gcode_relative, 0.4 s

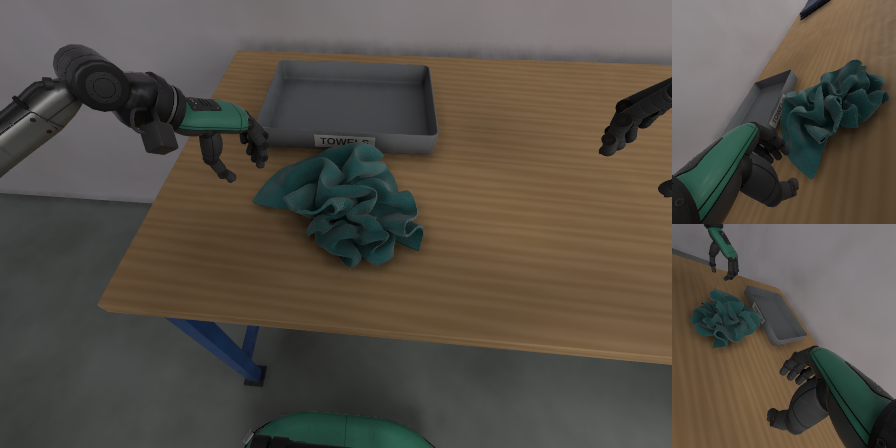R 428 -296 203, 7 4 -100, 81 57 8, 51, tips 14 14 125, 21 80 126, 4 81 125, -13 81 122, -28 83 109. L 509 194 83, 4 -4 -100, -69 72 -6, 35, tips 15 -22 124, 21 -73 125, 4 -73 125, -13 -74 122, -28 -76 109. Base. Head 5 45. Camera 150 7 448, 58 6 -81, 9 -100 -1

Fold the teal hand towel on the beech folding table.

T1 G91 G1 X0.0 Y0.0 Z0.0 A0.0 B0.0 C0.0 S51.7
T2 G91 G1 X8.9 Y-15.5 Z-38.3 A0.3 B0.4 C-4.4 S34.6
T2 M100 (thumb) 0.1 1.3 0.0
T2 M100 (index) 0.0 1.0 0.0
T2 M100 (middle) 0.0 1.0 0.1
T2 M100 (ring) 0.0 1.0 0.0
